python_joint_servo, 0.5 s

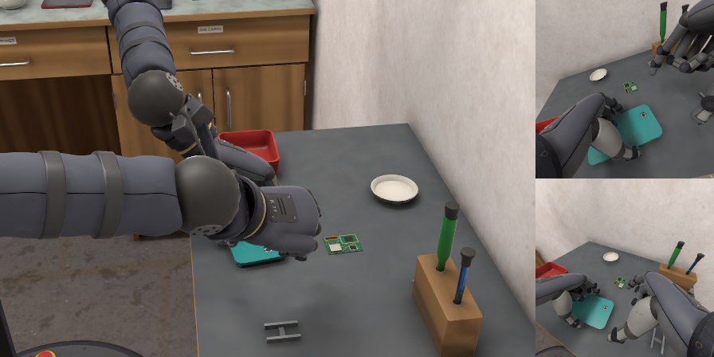R joints 15 50 -42 91 87 -35 -5, 466 -196 961, -19 51 -84, 94 35 0, 59, tips 15 -3 124, 15 97 125, 6 44 74, -10 40 66, -21 39 59. L joints 23 2 -76 79 -17 -70 109, 432 -109 895, 12 -32 -94, -94 -35 0, 46, tips 16 -4 125, 16 -87 126, 6 -44 70, -10 -40 62, -21 -40 56. Torso joints 929. Base. Camera 509 -868 1489, -6 83 -56, 100 7 -1
right.servo_j([0.265, 0.864, -0.733, 1.589, 1.510, -0.613, -0.091])
right.gripper.move(0.059)
right.move_thumb(0.015, -0.003, 0.124)
right.move_index(0.015, 0.097, 0.125)
right.move_middle(0.006, 0.044, 0.074)
right.move_ring(-0.010, 0.040, 0.066)
right.move_little(-0.021, 0.039, 0.059)
left.servo_j([0.403, 0.041, -1.325, 1.378, -0.302, -1.224, 1.896])
left.gripper.move(0.046)
left.move_thumb(0.016, -0.004, 0.125)
left.move_index(0.016, -0.087, 0.126)
left.move_middle(0.006, -0.044, 0.070)
left.move_ring(-0.010, -0.040, 0.062)
left.move_little(-0.021, -0.040, 0.056)
torso.move(0.929)
base.move(0.000, 0.000, 0.000)

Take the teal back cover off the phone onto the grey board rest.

right.gripper.move(0.058)
right.move_index(0.016, 0.097, 0.125)
left.servo_j([0.403, 0.042, -1.324, 1.379, -0.303, -1.227, 1.895])
left.gripper.move(0.054)
left.move_thumb(0.015, 0.000, 0.125)
left.move_index(0.016, -0.094, 0.126)
left.move_ring(-0.010, -0.041, 0.063)
